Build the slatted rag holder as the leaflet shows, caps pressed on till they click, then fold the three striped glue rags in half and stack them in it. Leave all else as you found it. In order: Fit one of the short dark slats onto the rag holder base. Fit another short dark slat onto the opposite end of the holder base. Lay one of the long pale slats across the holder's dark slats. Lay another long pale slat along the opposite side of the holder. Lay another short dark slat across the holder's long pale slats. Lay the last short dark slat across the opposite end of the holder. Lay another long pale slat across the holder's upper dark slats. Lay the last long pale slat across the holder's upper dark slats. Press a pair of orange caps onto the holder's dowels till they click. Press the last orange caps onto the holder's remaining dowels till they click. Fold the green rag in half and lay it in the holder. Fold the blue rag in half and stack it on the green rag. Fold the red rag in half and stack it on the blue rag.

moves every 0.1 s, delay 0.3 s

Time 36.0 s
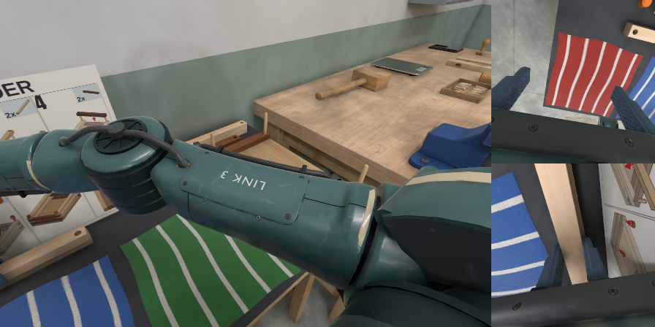C538 R397602304501600501437500578025e471541302 L346557235500600501578500563110e379530174 E461538

R510477500500501500500
R517476501499502500500
R526475502499503500500
R533473503500503500500e529475534
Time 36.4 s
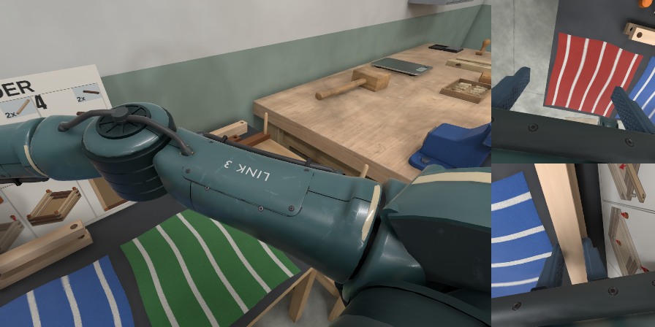C538 R398595303500600501437499578025e472538303 L346557235500600501578500563110e379530174 E461538

R537472504500504499500
R540472504499504499500
R542474506499506499500
R542477509500508499500
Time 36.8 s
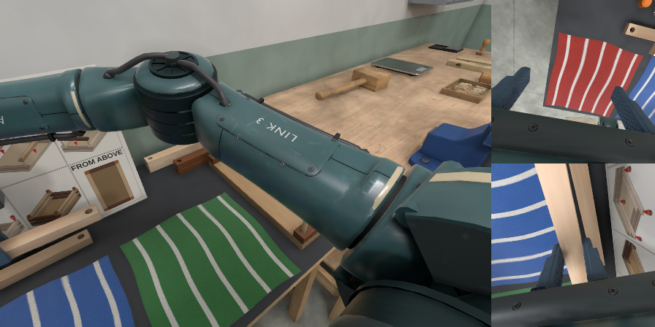C538 R410584304499600501440499580025e482529316 L346557235500600501578500563110e379530174 E461538

R544483511500510499500
R545489513499512499500
R546493516499513499500
R546497518499515499500
